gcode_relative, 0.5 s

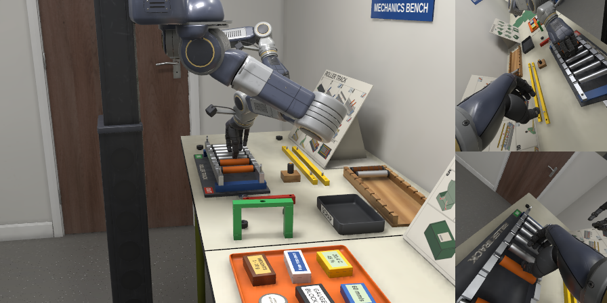R 217 105 77, 0 15 -99, 2 99 15, 37, tips 16 21 124, 21 72 125, 4 74 126, -13 70 122, -27 70 109. L 401 301 203, 0 0 -100, -9 100 0, 26, tips 15 -26 125, 21 -67 126, 4 -67 125, -13 -68 122, -27 -69 109. Base. Camera -125 -1363 511, 21 94 -28, 98 -22 -2

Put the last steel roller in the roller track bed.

T1 G91 G1 X92.3 Y-42.3 Z19.9 A0.0 B-0.2 C-1.0 S37.6
T1 M100 (thumb) -0.1 9.5 0.8
T1 M100 (middle) -0.5 -2.0 -0.3
T1 M100 (ring) 0.0 0.9 0.0
T1 M100 (little) 0.1 3.0 0.1
T2 G91 G1 X0.1 Y-0.5 Z0.1 A0.0 B0.0 C0.0 S25.7
